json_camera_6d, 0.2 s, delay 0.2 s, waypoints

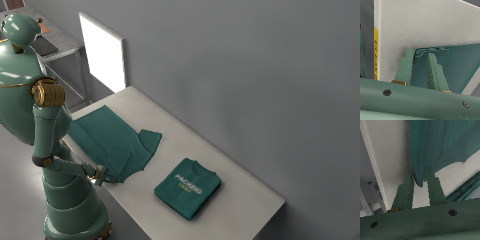R -411 359 1735, 57 40 72, 38 -90 20, 22. L -848 32 2050, 37 34 87, 62 -78 4, 22. Base. Camera 1496, 5 -73 -68
{"right": {"position": [-0.411, 0.359, 1.735], "rotation": [-0.733, -0.160, 0.661, 0.378, -0.904, 0.201], "gripper": 0.022}, "left": {"position": [-0.848, 0.032, 2.050], "rotation": [-0.694, -0.519, 0.500, 0.618, -0.785, 0.045], "gripper": 0.022}, "base": [0.000, 0.000, 0.000]}

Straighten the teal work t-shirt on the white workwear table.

{"right": {"position": [-0.419, 0.354, 1.724], "rotation": [-0.733, -0.159, 0.662, 0.378, -0.903, 0.202], "gripper": 0.028}, "left": {"position": [-0.854, 0.027, 2.038], "rotation": [-0.694, -0.519, 0.499, 0.618, -0.785, 0.045], "gripper": 0.028}, "base": [0.000, 0.000, -0.001]}
